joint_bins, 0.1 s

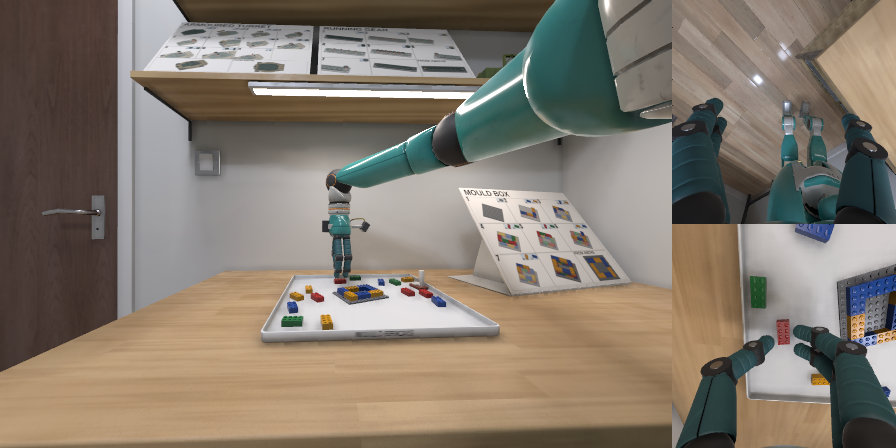R joints 105 84 -87 66 105 -82 -142, 567 -499 38, -1 1 -100, -84 55 2, 21, tips 0 -19 146, 12 18 147, -12 18 147. L joints 138 69 -84 103 -63 95 -26, 470 156 219, 0 0 -100, 0 -100 0, 126, tips 0 75 145, 12 -74 147, -12 -74 147. Torso joints 384. Base. Head -46 0. Camera 158 -65 161, 70 -72 0, -72 -70 0

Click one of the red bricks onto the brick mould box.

127 128 128 128 128 129 128 41 128 128 128 128 128 128 128 128 128 128 128 128 128 128 128 128 255 128 128 128 128 128 128 128 128 128 128 128 128 128 128 128
